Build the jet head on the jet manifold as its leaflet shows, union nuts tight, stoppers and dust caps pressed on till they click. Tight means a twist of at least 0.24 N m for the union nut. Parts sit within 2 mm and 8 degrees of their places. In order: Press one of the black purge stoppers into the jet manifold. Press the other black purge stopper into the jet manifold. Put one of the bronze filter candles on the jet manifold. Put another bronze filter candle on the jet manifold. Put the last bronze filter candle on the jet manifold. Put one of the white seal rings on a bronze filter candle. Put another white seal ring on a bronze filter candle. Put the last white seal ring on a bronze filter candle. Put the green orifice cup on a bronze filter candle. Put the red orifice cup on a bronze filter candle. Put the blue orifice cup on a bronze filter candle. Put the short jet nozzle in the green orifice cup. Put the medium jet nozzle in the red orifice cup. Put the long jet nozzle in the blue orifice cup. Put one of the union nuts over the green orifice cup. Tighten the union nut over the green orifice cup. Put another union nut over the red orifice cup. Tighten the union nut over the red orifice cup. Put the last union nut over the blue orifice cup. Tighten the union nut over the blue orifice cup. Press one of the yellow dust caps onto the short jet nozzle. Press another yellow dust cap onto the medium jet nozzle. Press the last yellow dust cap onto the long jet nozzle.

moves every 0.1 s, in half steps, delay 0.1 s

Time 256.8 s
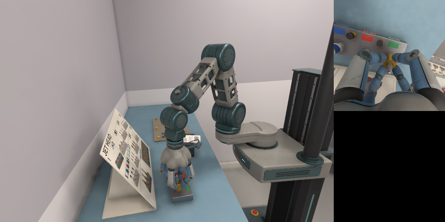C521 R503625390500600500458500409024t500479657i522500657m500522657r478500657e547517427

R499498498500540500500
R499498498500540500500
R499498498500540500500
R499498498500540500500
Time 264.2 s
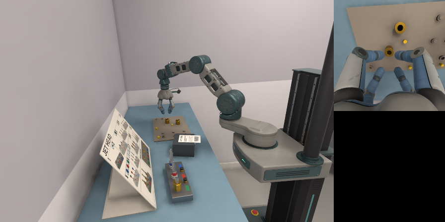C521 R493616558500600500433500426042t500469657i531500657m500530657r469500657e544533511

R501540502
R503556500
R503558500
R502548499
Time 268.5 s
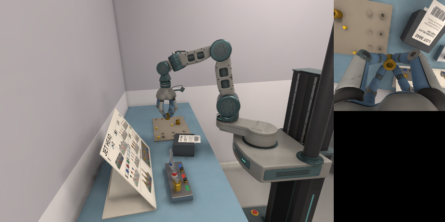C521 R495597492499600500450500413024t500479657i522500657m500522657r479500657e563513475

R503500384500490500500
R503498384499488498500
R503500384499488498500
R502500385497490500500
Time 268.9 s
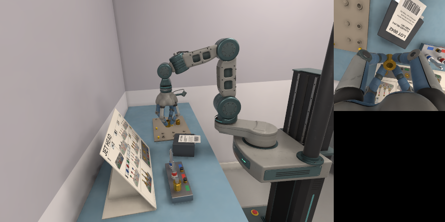C521 R496597467499600501457500410024t500479657i522500657m500522657r479500657e566513467

R503500384497490500500
R503498384500490500500
R503500384500490500500
R502502385500488500500
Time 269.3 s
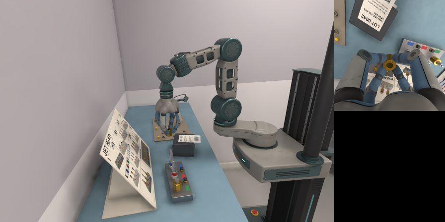C521 R497597443499600500463500407024t500479657i522500657m500522657r479500657e564513459

R502504388497488500500
R503504392497490500500t500514494m500476487
R502506414500492500500
R502506438500494500500
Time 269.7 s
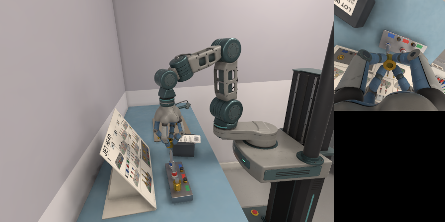C521 R497598419500600500471500404024t500479657i522500657m500522657r479500657e560513450

R501510455
R502510462498496501500
R501508473
R500506487
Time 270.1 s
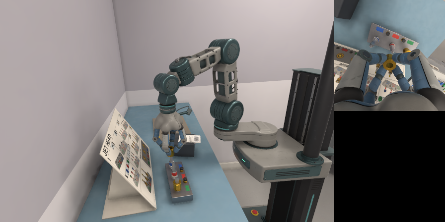C521 R498600407500600500474500403024t500479657i522500657m500522657r479500657e556513444

R500504497
hold
hold
R500498500
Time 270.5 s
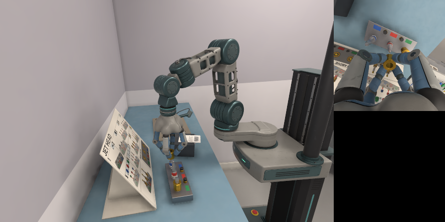C521 R498601405499600500475500403024t500479657i522500657m500522657r479500657e556513443

hold
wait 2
R510516505
R516532510
R512538508
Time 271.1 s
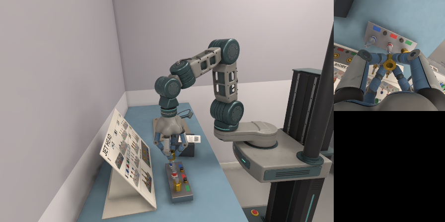C521 R499603406499600500475500403024t500479657i522500657m500522657r479500657e556513443

R505536503
R502536499
R500534500
R500526500
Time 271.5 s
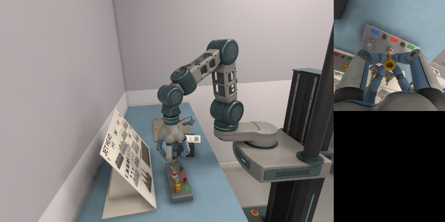C521 R500611407499600500475500403024t500479657i522500657m500522657r479500657e555514442

R500518500
R500512500
R500512500
R500510500
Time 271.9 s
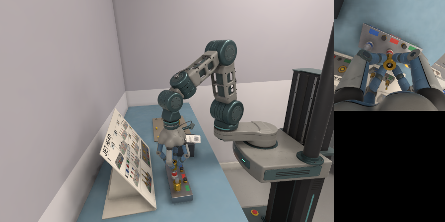C521 R500615407499600500475500403024t500479657i522500657m500522657r479500657e553514441

R500508500
R500504500
R500502500
hold
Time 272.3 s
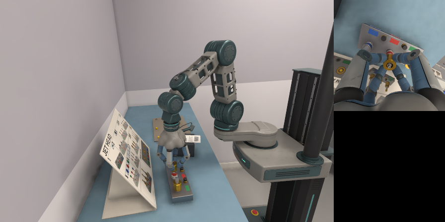C521 R500617407499600500475500403024t500479657i522500657m500522657r479500657e552514441

hold
R500506500
R500512500
R500516500
R501516502
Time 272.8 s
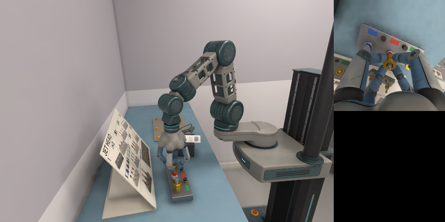C521 R500619407499600500475500403024t500479657i522500657m500522657r479500657e551515440

R501514502t500513494i480501489m499476486r521501489
R500514500
R500516500
R500514500
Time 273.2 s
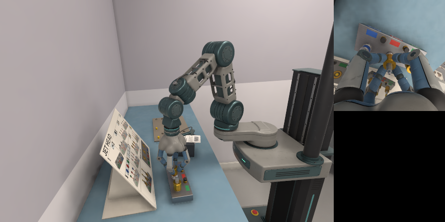C521 R500622407499600500475500403024t500479657i522500656m500522657r479500657e550515439

R501508502
hold
hold
Ri480501490m499476487r521501489
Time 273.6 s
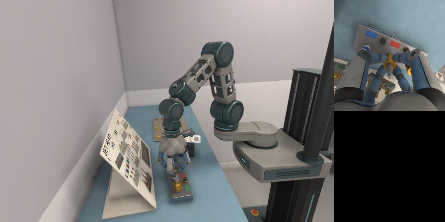C521 R500624407499600500475500403024t500479657i522500656m500522657r479500657e549515439

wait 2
R500502500
R500506500
R500508500i480501490m499476487r521501489
R497504500500508500500i480501489m499476487r521501489
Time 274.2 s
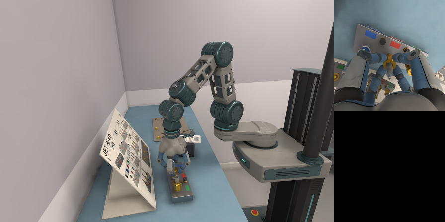C521 R500625407499600500475500403024t500479657i522500656m500522657r479500657e548516438

R497504500500522500500i480501489m499476487r521501489
R497504500500532500500i480501489m499476487r521501489
R497504500500536500500i480501489m499476487r521501489
R497504500500538500500i480501490m499476487r521501489
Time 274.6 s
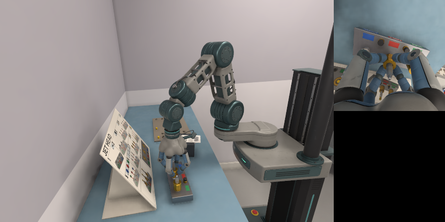C521 R500625407499600500462500407024t500479657i522500656m500521657r479500657e548515438

R497504500500538500500i480501490m499476487r521501489
R497504500500528500500i480501490m499476487r521501489
R497504500500514500500i480501490m499476487r521501489
Ri480501490m499476487r521501489
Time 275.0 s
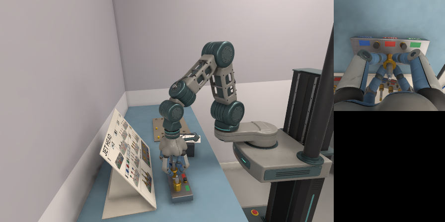C521 R500625407499600500441500419024t500479657i522500656m500521657r479500657e549515437

Ri480501490m499476487r521501489
Ri480501490m499476487r521501489
Rt500510496i484501493m499482491r516501493
Rt500504499i495500498m500494498r505500498
Rt500499500i501500500m500501500r499500500
Rt500497500i503500500m500503500r497500500
Rt500495500i505500500m500505500r495500500
Rt500492500i508500500m500508500r492500500
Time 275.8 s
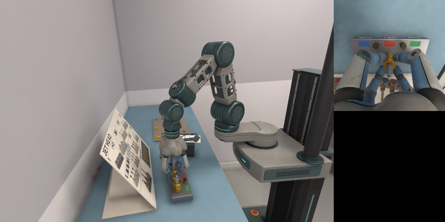C521 R500625407499600500439500420028t500476658i524500657m500523657r477500657e549515437

Rt500492499i508500500m500506500
Rt500496500i503500500
hold
Rt500501500
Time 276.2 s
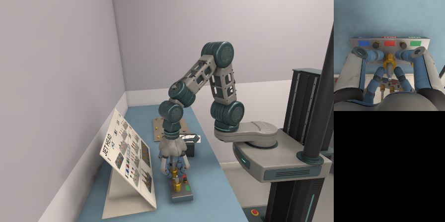C521 R500625407499600500439500420043t500468657i531500657m500530657r470500657e548515437

Rt500501500
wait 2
R505500478
R510502462
R526502491
R533500535499500498500i500500501e524494537
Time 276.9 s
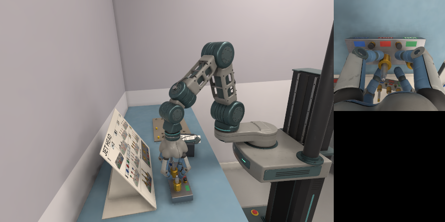C521 R501625403499600500439500421042t500469658i531500657m500530657r469500657e548516435

R507500557r505500499
R467500547r508500499
R443502507r503500500
R453500469m500493498
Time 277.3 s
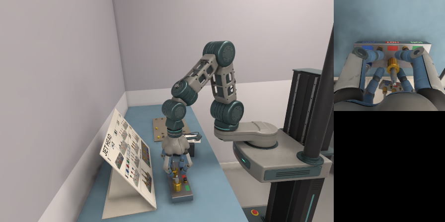C521 R501625410500600500440499420048t500469658i531500658m500536659r469500657e549515440

R491498447m500498500r499500500
R532502454i492500498
R555500490t500504499i497500499
R547498531t500506498
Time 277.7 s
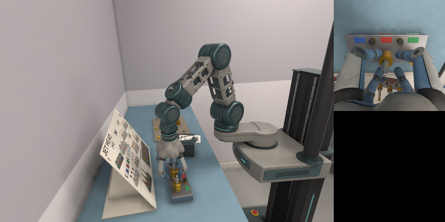C521 R499626404501600500439501421047t500464659i531500658m500530658r470500658e547517435

R508500556
R467500547r508500498
R444502508t500500501r503500499
R453502469t500499501m500493498
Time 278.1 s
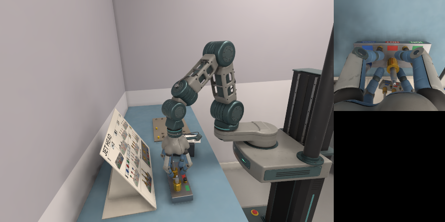C521 R501625410500600499440499420046t500470657i530500658m500536659r469500658e549515440

R490498445m500498499
R532500454i492500498
R556498492t500504499i497500499
R547500531t500507498i499500500
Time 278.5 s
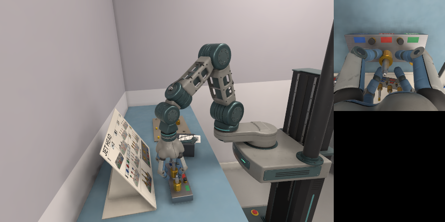C521 R499625404501600500439500421047t500464659i531500658m500530658r470500657e547516435

R508502556t500502499
R467500547r507500498
R444500508r502500500
R454502468m500493498
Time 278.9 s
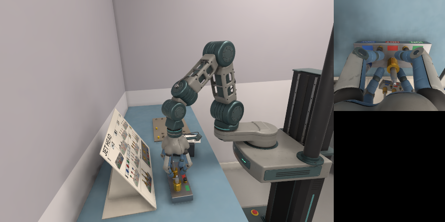C521 R501625410500600499440499420047t500470657i530500658m500536659r469500657e549515440

R492500444m500498499
R531500453i492500497
R555498490i497500499
R547500531t500506499i499500500
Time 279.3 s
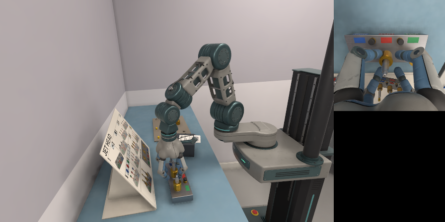C521 R499626404501600500439501421047t500465659i531500658m500530657r470500658e547516435

R508502556t500502500
R467500547i501500500r507500497
R444500508r503500499
R453500467t500499500m500493499r501500500
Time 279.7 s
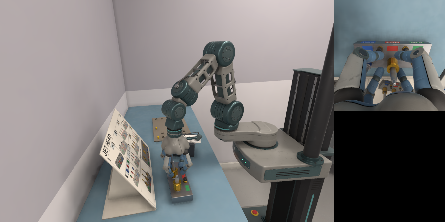C521 R501625410500600499440499420047t500470658i530500658m500536659r469500658e549515440

R490498445i496500499m500498500
R533502453i492500498
R556500492t500504499i497500499
R547498531t500507498i499500500
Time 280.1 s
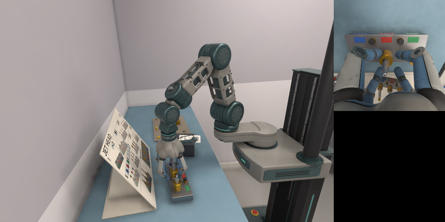C521 R499626404501600500439500421047t500464659i531500658m500530657r470500658e547516435

R508500556t500502499
R467500547r507500498
R444502508t500499500r502500499
R453502467m500493498
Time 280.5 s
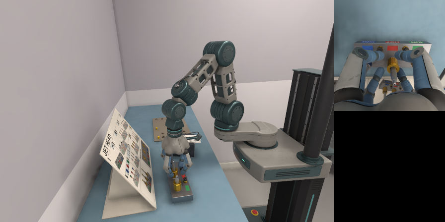C521 R501625410500600499440499420047t500470657i531500658m500536659r469500658e550515440

R492498444m500498500
R533500453i492500498m500499500
R555498490i497500499
R546500532t500506499
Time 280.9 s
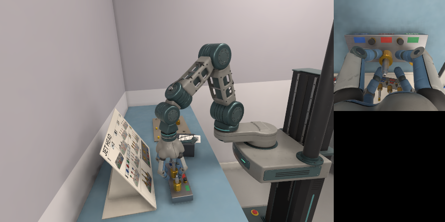C521 R499626404501600500439500421047t500464658i531500658m500530658r470500657e547516435

R508502556t500502500
R468500549r507500498
R444500508r503500499
R453500467m500493498r501500500
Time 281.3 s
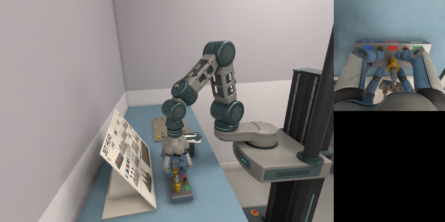C521 R501625410500600499440499420047t500470657i530500657m500536659r469500658e550515440

R492498444m500498499
R533502453i492500498
R555498490i497500499
R546498529t500506498i499500500
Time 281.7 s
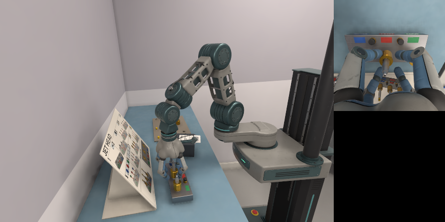C521 R499626404501600500439500421046t500465659i531500658m500530657r470500658e547516435

R507502554t500502499
R468500549r507500498
R444502508t500499500r503500499
R454502468m500493498r501500499
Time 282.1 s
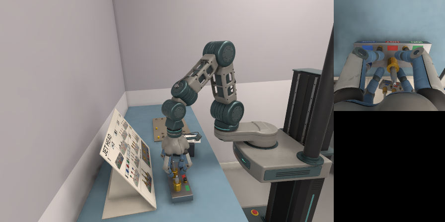C521 R501625410500600499440499420046t500470657i530500657m500536659r469500658e550515440

R492498444m500498500
R532500451i492500497
R555498490i497500499r499500500
R547500531t500507499i499500500
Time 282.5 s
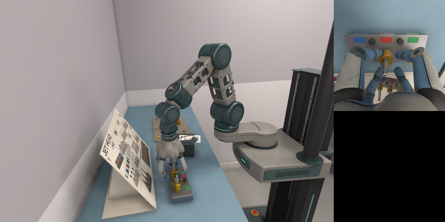C521 R499626404501600500439500421047t500464658i531500658m500530658r470500657e547516435

R508502556t500502500r503500500
R468500549r507500498
R444500508m500496498r503500499
R453500467m500493498r501500500
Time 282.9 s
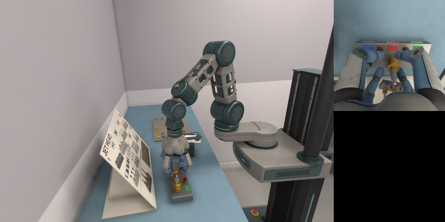C521 R501625410500600499440499420047t500470657i530500658m500536659r469500658e550515440

R492498444m500498499
R533502453i492500498
R555498490i497500499
R546500529t500506498i499500499
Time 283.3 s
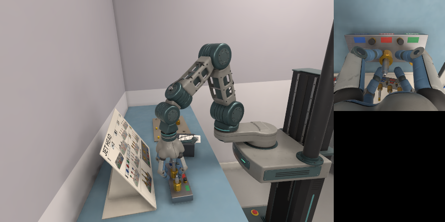C521 R499626404501600500439500421047t500465659i531500658m500530657r469500657e547516435

R508502556t500502499
R468500549i501500500r507500498
R444500508t500499500r503500499
R453500467m500493498
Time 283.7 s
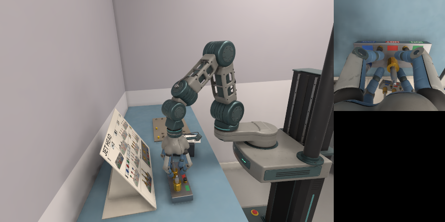C521 R501625410500600499440499420047t500470657i530500657m500536659r469500658e550515440

R492498444i495500499m500498499r499500500
R533502453i491500498m500499500r499500500
R556500492t500504499i497500499
R547500531t500507499
